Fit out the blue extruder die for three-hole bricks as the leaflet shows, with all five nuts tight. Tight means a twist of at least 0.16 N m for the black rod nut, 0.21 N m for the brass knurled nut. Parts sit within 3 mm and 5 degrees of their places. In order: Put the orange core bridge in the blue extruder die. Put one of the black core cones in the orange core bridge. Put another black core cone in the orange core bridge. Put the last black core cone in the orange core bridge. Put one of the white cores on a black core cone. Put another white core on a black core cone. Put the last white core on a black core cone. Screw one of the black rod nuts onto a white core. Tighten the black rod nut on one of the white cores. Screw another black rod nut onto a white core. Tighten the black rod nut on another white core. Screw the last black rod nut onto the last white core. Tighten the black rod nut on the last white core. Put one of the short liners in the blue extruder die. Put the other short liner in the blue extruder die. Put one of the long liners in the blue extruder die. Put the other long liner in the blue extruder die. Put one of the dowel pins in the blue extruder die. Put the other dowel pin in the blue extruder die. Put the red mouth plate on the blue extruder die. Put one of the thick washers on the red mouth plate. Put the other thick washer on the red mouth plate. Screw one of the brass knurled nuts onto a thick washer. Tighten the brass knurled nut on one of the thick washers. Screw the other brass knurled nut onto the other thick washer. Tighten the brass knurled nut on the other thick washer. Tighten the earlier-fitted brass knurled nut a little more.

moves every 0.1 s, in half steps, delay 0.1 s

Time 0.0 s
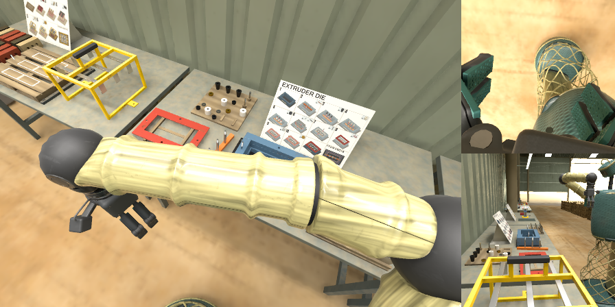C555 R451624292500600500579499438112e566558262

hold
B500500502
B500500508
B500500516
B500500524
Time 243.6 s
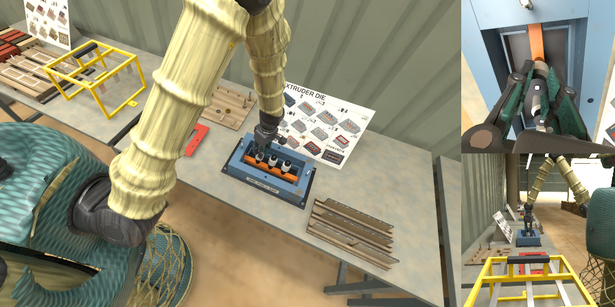C555 R545685384500600500575500566021e507521342

hold
hold
R498508500500546500500
R498508500500588500500
R496508499500606500500
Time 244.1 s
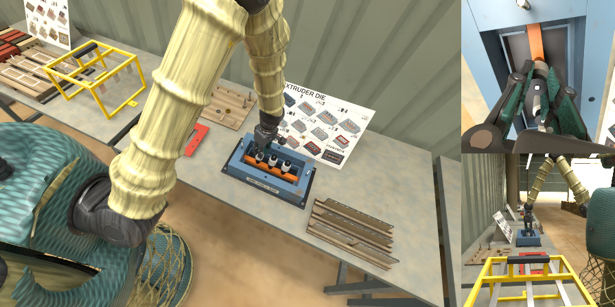C555 R545685384500600500588500548021e503521346

R496508499500606500500e451508559
R496508499500608500500e448512563
R496508499500608500500e449516565
R496508499500608502500e449518565
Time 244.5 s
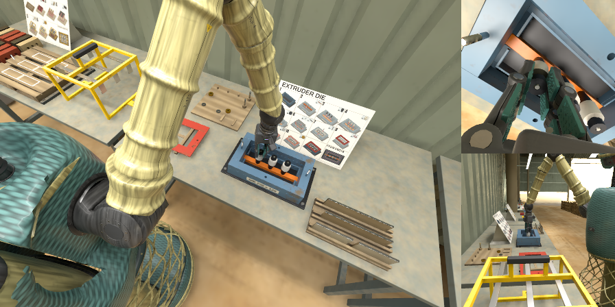C555 R545685383500600501597500475021e492522357

R496508499500608500500e448522565
R496510499498606500500
R496510501498606502500
R496510501500608502500
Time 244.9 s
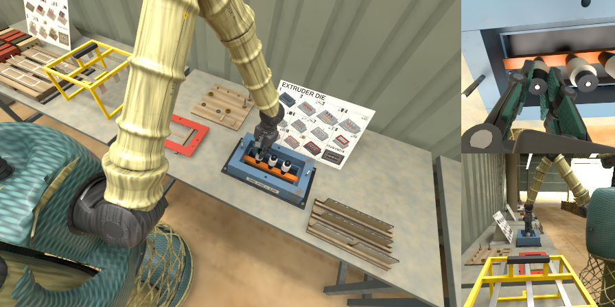C555 R545685383500600500552500415021e480527370

R494510501500606500500e440542569
R494510501498608500500
R494510501498608502500
R496510501500606502500
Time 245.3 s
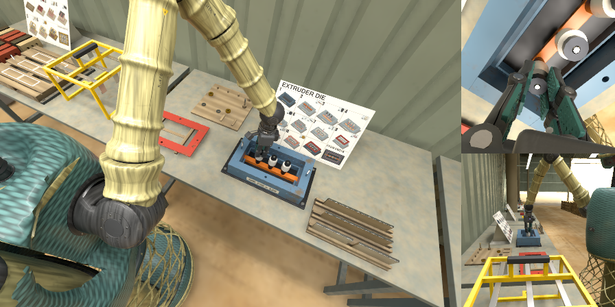C555 R545685383500600500477500403021e468535383

R494510501500606500500e448556563
R494510501498608502500e448562563
R496510501498610502500e455562558
R496512501498608502500e461560551
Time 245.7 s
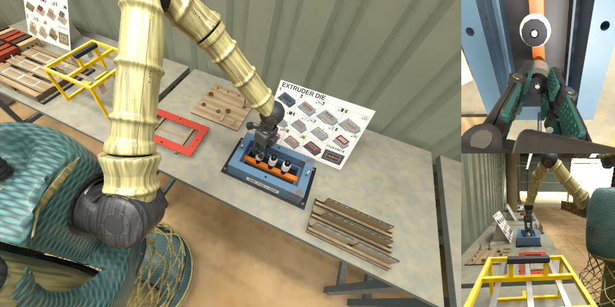C555 R545685383500600500417500445022e457545394

R494512501500608502500e466558546
R494512501500610502500e469556542
R494512501500606502490e475546533
R494512501500594502490e498516512
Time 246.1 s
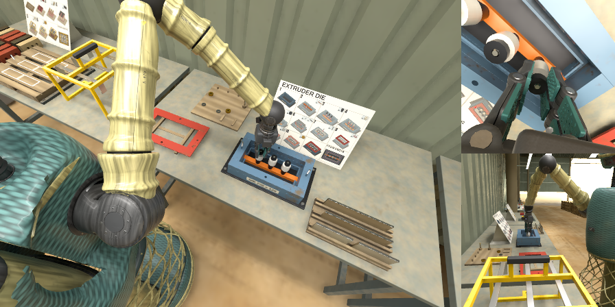C555 R545685383501600500402501519022e450555402

R494512501500580502490e506502501
R494512501500564502500e509496496
R496512501500546502490e514492493
R496512501500526502490e513492495
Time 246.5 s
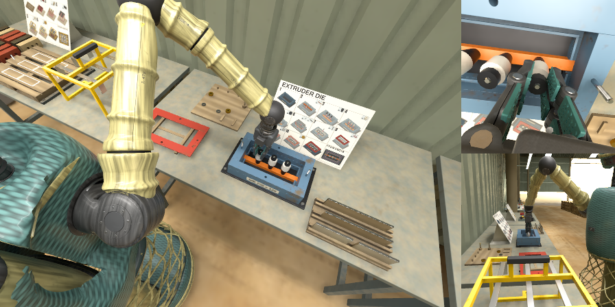C555 R545685383501600500424500564022e452553400

R494512501500512502490
hold
hold
hold
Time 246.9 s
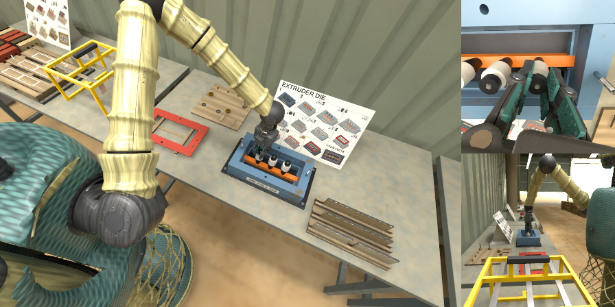C555 R545685383500600500428500570021e452552400

hold
R496512501500530502500
R496512501500552502500
R494512501500542502500
R494512501
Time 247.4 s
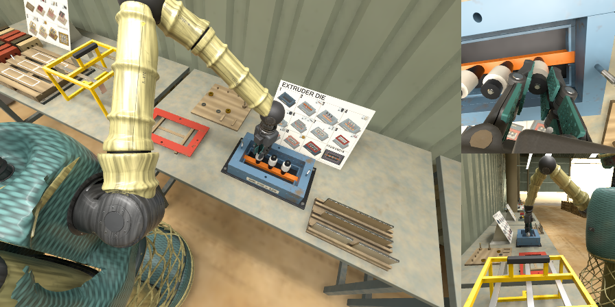C555 R545685383500600500444500583022e451554401

hold
hold
R496506501500504502510
R496500501500500502506e506488491
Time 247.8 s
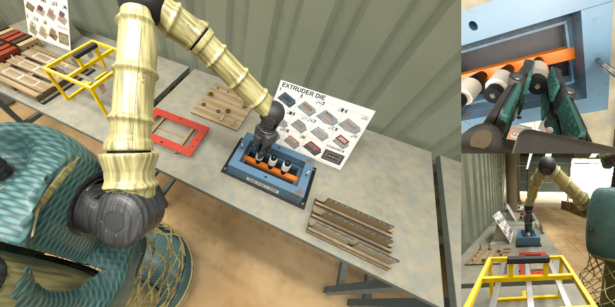C555 R545685383500600500447500585021e451554402

R496498501500486502500e512478484
R500496500500468500500
R502496500500448500503
R500494502500434500506
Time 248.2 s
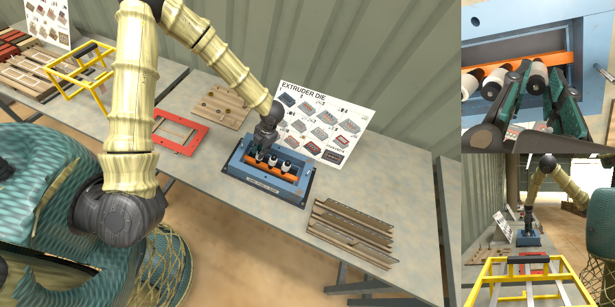C555 R545685383500600500433500574028e454549398

R500494500502436500500e519468476
R502494500502446498500
R500496500500462500500
R500498500500478500500
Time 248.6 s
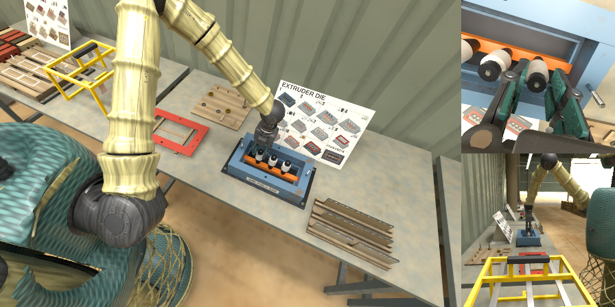C555 R545684383500600500408500539034e457544393

R500498500500490500500
R500500500500496500466
hold
hold
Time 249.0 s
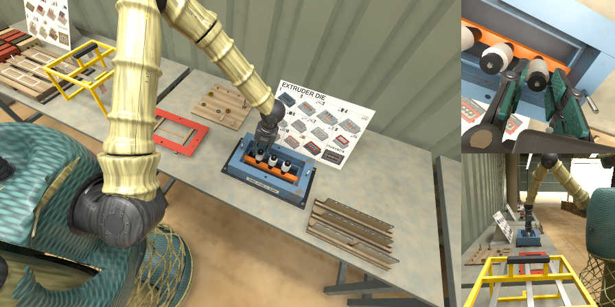C555 R545683383500600500405500532023e458543392

hold
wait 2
R498500500500528500500
R498500500500556500500
R498500500500568500500
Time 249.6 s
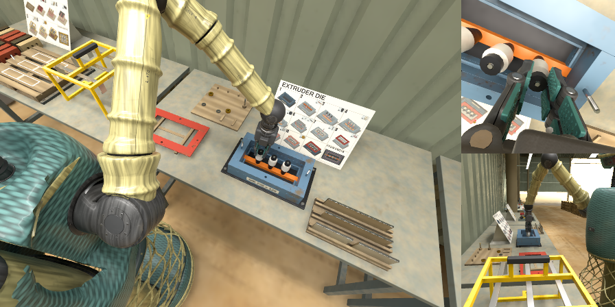C555 R545683383500600500407500538024e457544393

R498500500500564500500
R498500500498540500500e481526521
hold
hold
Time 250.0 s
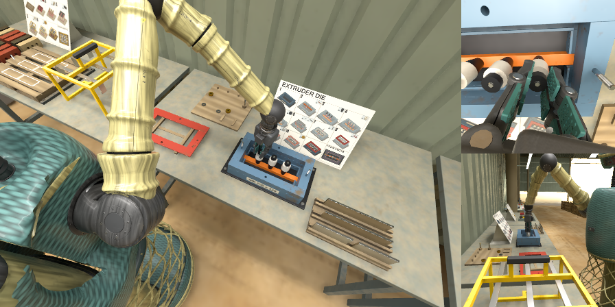C555 R545683383500600500431500573021e453550398

hold
R498500500500528500500
R498500500500550500500
R498500500500538500500
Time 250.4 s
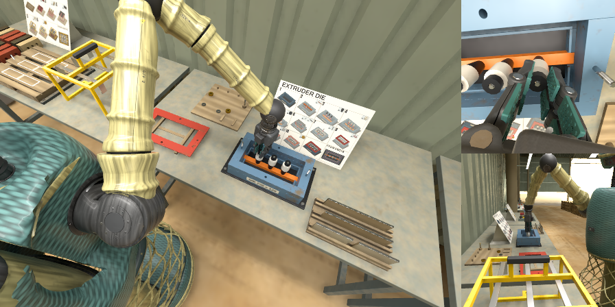C555 R545683383500600500441500581022e451552400

R498500500500516500500
hold
hold
R498500500500500500514
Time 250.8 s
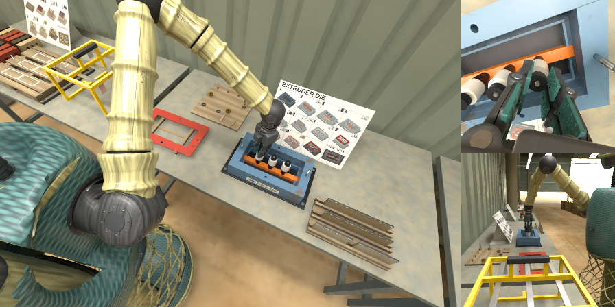C555 R545683383500600500451500587022e451552400

hold
hold
hold
R500498500
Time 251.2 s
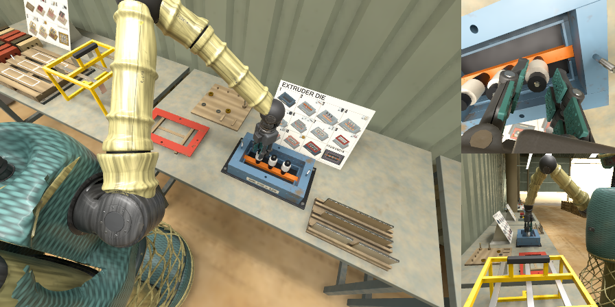C555 R545683383500600500451500587036e451552400

R500486500e489500502
R500470500
R498450500e482472480
R498438500e489446457
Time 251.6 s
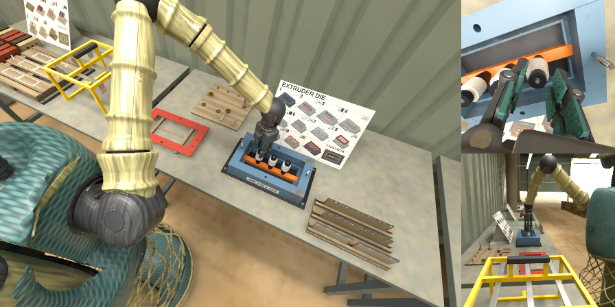C555 R545679383500600500451500587036e448550398

R500440498e490450459
R500450498
R500468502
R497482503
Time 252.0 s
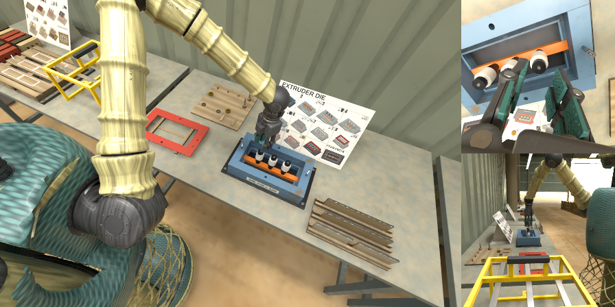C555 R545667383501600500451500587036e445542392

R500492500
hold
hold
hold
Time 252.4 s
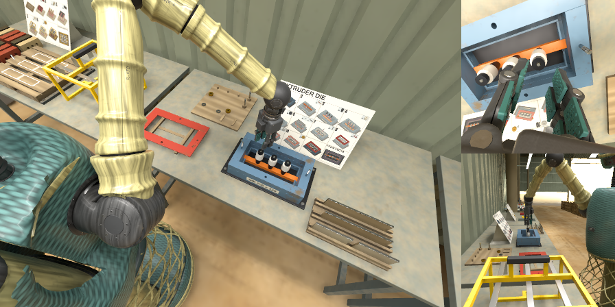C555 R545666383500600500451500587036e445542392

B500500499
B500500493
B500500482
B500500470
